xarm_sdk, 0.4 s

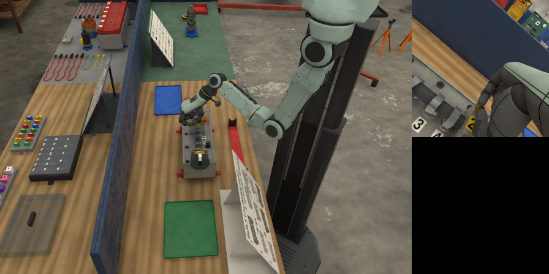R 131 -503 183, 1 0 -100, 68 -73 1, 0, tips 20 43 128, 25 69 131, 8 53 79, -13 49 71. Base. Camera 1145 246 1247, -62 -40 -67, -56 83 2
arm.set_servo_cartesian([130.9, -503.3, 183.0, 179.7, -0.2, 43.2])
arm.set_gripper_position(0)
arm.move_thumb(19.6, 42.5, 128.4)
arm.move_index(25.0, 69.2, 131.0)
arm.move_middle(8.4, 52.6, 79.4)
arm.move_ring(-13.0, 49.0, 71.5)
base.move(0.0, 0.0, 0.0)

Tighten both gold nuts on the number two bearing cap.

arm.set_servo_cartesian([125.4, -507.0, 182.8, 179.6, 0.1, 41.8])
arm.move_thumb(26.6, 66.5, 113.4)
arm.move_index(30.1, 44.3, 113.7)
arm.move_middle(8.4, 53.6, 76.4)
arm.move_ring(-14.0, 50.0, 68.4)
base.move(-0.2, 0.0, -0.1)
